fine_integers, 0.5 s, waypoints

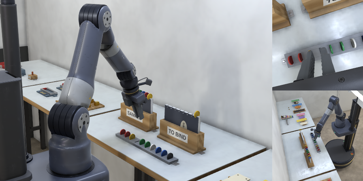R 504 183 954, 33 0 -94, 0 -100 0, 16. Base. Camera -542 -1137 1569, 59 76 -28, 79 -61 1
50422,18285,95449,30946,82,5330,1587,0,0,0

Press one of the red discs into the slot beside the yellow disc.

48031,25795,88552,30950,97,5200,1587,0,-4,-5
